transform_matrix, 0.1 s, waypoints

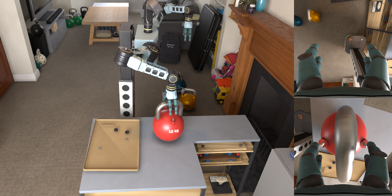R 208 -468 233, -1 0 -100, 32 -95 0, 112, tips 19 -66 131, 19 65 132, -19 66 131, -19 -66 132. L 367 272 425, 0 0 -100, 0 -100 0, 112, tips 19 66 131, 19 -66 131, -19 -66 131, -19 66 131. Base. Camera 97 -1749 1158, -2 83 -56, 100 4 2
right matrix: 0.947 0.321 -0.008 0.208 0.321 -0.947 -0.004 -0.468 -0.009 0.001 -1.000 0.233; gripper: 0.112; thumb: 0.019 -0.066 0.131; index: 0.019 0.065 0.132; middle: -0.019 0.066 0.131; ring: -0.019 -0.066 0.132
left matrix: 1.000 0.000 -0.002 0.367 0.000 -1.000 0.000 0.272 -0.002 0.000 -1.000 0.425; gripper: 0.112; thumb: 0.019 0.066 0.131; index: 0.019 -0.066 0.131; middle: -0.019 -0.066 0.131; ring: -0.019 0.066 0.131
base: 0.000 0.000 0.000

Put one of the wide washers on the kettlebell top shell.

right matrix: 0.947 0.321 -0.008 0.208 0.321 -0.947 -0.003 -0.468 -0.009 0.000 -1.000 0.263; thumb: 0.019 -0.066 0.132; index: 0.019 0.066 0.131; ring: -0.019 -0.066 0.131
left matrix: 1.000 0.000 -0.001 0.367 0.000 -1.000 -0.001 0.272 -0.001 0.001 -1.000 0.426
